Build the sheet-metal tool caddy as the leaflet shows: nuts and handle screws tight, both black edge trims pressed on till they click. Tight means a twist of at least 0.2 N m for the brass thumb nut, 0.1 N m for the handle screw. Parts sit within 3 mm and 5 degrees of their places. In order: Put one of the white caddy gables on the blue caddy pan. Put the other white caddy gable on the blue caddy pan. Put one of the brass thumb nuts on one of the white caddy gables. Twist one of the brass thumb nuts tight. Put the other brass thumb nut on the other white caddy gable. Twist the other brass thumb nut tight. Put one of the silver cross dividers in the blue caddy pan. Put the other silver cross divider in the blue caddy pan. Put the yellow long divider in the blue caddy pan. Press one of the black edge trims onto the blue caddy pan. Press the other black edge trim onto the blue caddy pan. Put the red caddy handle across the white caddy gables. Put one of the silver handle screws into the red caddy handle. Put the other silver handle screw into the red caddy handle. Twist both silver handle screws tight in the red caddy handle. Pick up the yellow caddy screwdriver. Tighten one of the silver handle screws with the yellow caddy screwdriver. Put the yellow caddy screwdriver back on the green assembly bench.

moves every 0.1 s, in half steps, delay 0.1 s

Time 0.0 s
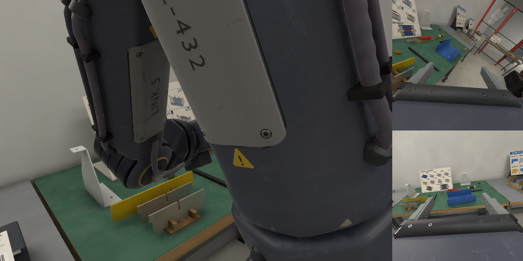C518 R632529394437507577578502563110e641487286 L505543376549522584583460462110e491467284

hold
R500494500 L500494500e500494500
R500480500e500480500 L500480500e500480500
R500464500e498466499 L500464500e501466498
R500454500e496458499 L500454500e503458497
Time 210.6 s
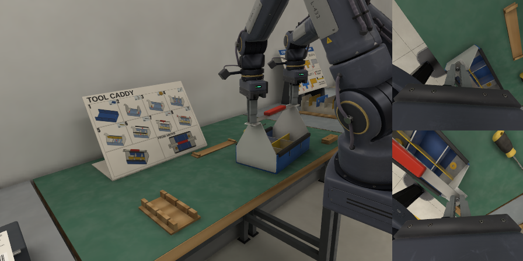C518 R586562510500600500492500600010e588486433 L536562455500600500488500599009e548457393

R502498499500500500514 L504498499500500500514
R502498499500500500509 L504498499500500500509
hold
hold
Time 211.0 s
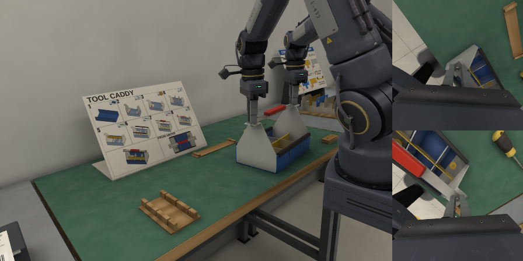C518 R586561510500600500492500600016e588486433 L536561455500600500489500599019e548457392

hold
hold
R502500501500492500500 L501498498500492500500
R502498501500456500500e509486505 L501498498500454500500
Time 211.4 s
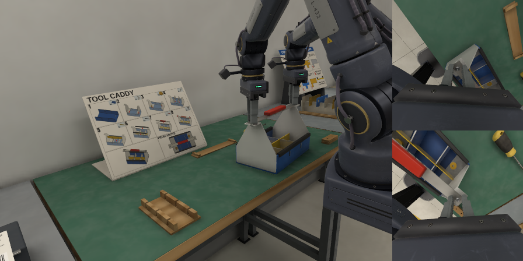C518 R586561510500600500490500599019e588485433 L536561455500600500486500599018e548457392

R502498499500416500500 L502498501500416500500
R502498499500398500500e529462514 L504498501500398500500
R502498499500396500500 L502498499500396500500
R502498499500396500500e532462519 L502498499500394500500
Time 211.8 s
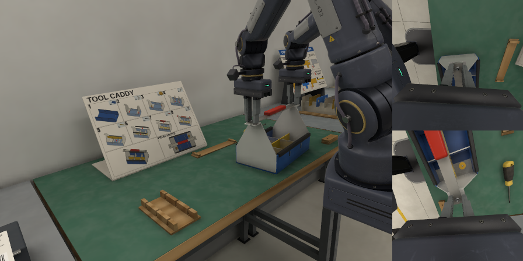C518 R586561510500600500428500569019e594478436 L536561455500600500425500566018e551456394

R502498499500394500500 L502498499500394500500
R502500501500396500500e535464524 L502500501500396500500
R502498501500394500500 L502500501500394500500
R502498499500394500500e538466529 L502498499500394500500e525494515
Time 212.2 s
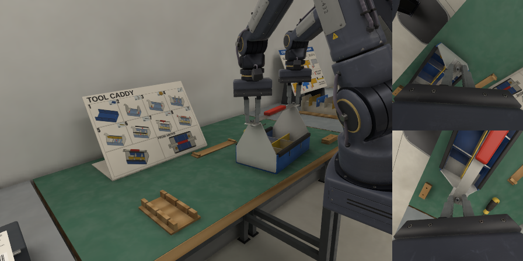C518 R586561510500600500400500497019e602469441 L536561455500600500400500492018e555455396

R502498499500394500500 L502498499500394500500
R502498499500394500500e537472531 L502498499500396500500
R502498499500396500500 L501498498500394500500
R501500498500396500500 L501500498500394500500
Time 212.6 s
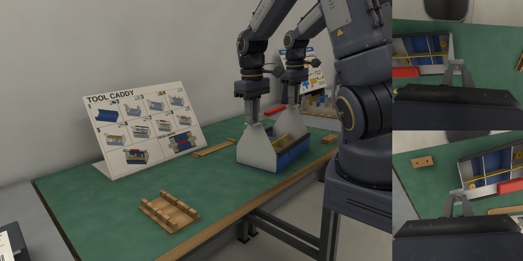C518 R586561510500600500433500425019e612462447 L536561455500600500437500422018e561454399

R502500499500396500500e538480535 L502500499500398500500
R502498501500396500500 L502498501500396500500
R502498499500396500500 L502498499500394500500
R501498498500394500500e534488534 L502498499500394500500e539500525
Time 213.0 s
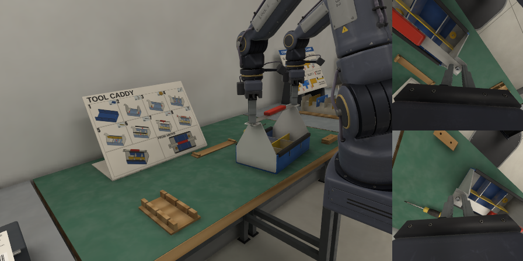C518 R586561510500600500506500400019e621458455 L536561455500600500511500401018e567454402

R502498499500394500500 L502498499500396500500
R501498498500396500500 L501500498500396500500
R501498498500396500500e529494531 L501500498500394500500
R501498498500394500500 L502500499500394500500
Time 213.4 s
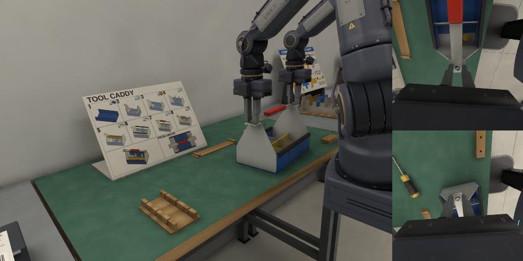C518 R586561510500600500576500435019e628456462 L536561455500600500579500439018e576455408

R502500499500396500500 L502498499500396500500
R502498499499396502500e526500528 L501498498500396500500
R501498498499396502500 L500498500500396500500
R501498498500392500500 L501500498500394500500
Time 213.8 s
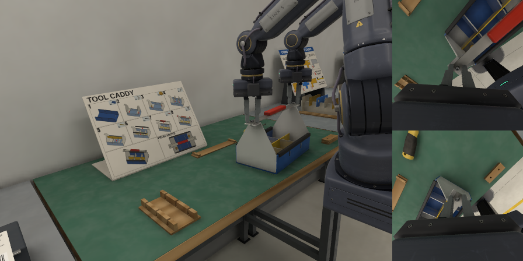C518 R586561510500600500600500509019e634456468 L536561455500600500599500513018e585457414

R502498499500400500481 L501500498499400502481
R502498499500440500500 L502498499500440500500
R501500498 L502498499500478500500
hold
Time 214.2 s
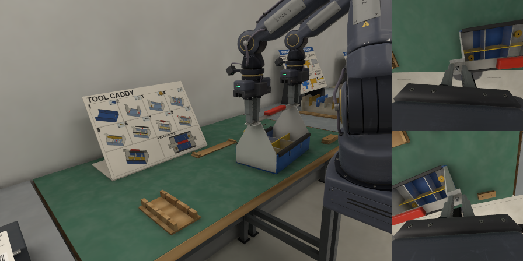C518 R587561510500600500584500554019e637456472 L536561455500600500582500558010e591460419

R501498498500500500500
hold
R501498498502508501500e494498492 L502500499500508500500
R501498498502546501500e486498484 L502500499500546500500
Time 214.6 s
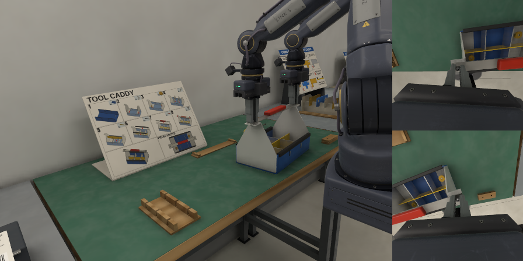C518 R587561510500600500586500552009e637456471 L536561455500600500583500556009e591460419

R501498498500584500500 L501500498500586500500
R501498498500600500500 L501500498501602498500
R501498498500604500500e475500470 L501500498501604498500
R501498498500604500500 L501500498500606500500
